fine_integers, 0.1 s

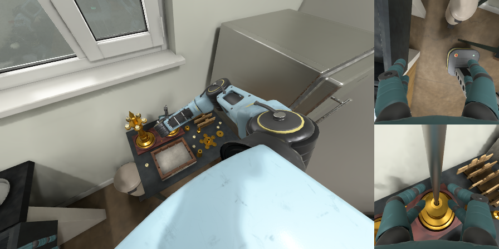R 548 -300 126, 57 -51 -64, -67 -75 0, 41, tips 18 -29 131, 19 28 131, -19 29 131, -19 -29 131. L 339 394 210, 0 0 -100, 0 -100 0, 112, tips 19 66 131, 19 -66 131, -19 -66 131, -19 66 131. Base. Head -43 55. Camera 107 -48 765, 42 -39 -82, -68 -73 0
54763,-29989,12634,24300,-9244,11319,4072,1849,-2859,13119,1857,2833,13100,-1857,2936,13130,-1857,-2936,13127,33896,39354,20964,31403,0,-30,11170,1857,6612,13103,1857,-6615,13100,-1857,-6615,13100,-1857,6615,13100,0,0,0,-7484,9571

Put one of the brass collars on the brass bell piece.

54722,-29937,10879,24355,-9237,11322,6626,1849,-4106,13115,1857,4132,13098,-1857,2236,12930,-1857,-2136,12827,33866,39347,20971,31405,0,-17,11170,1857,6612,13103,1857,-6615,13100,-1857,-6615,13100,-1857,6615,13100,-4,-5,-1,-7480,9573
